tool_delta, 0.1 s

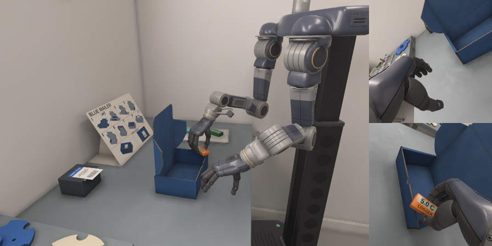R 64 477 956, 0 100 1, -83 1 -55, 31, tips 15 23 124, 21 69 125, 4 69 125, -13 68 122, -27 66 109. L 102 461 640, -17 98 3, 97 18 -18, 72, tips 15 -3 125, 21 -90 126, 4 -91 125, -13 -92 121, -27 -93 108. Base. Camera 1388, -1 35 94, 100 3 0

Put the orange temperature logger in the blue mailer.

R532541499499500500485t499517496i499491498m500495498r501497499l500500500 L500500500500500500499t500501500i500500500m500500500r500500500l500500500 B500500500
